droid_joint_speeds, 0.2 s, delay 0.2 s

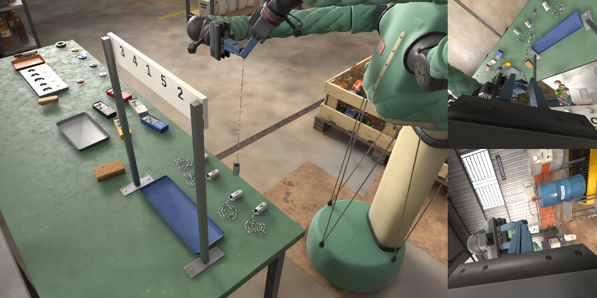R joints 80 10 -66 80 -25 64 22, 716 286 542, -61 79 0, 0 0 -100, 1. L joints -14 133 27 121 113 -47 32, 696 293 544, 49 -16 -86, 31 95 0, 29. Torso joints 802. Camera 745 1288 1002, 1 -77 -64, -100 -2 0

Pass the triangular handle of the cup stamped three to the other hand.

[0.00, 0.00, 0.00, 0.00, 0.00, 0.00, 0.00, 0.89, 0.00, 0.00, 0.00, 0.00, 0.00, 0.00, 0.00, 1.00, 0.000]
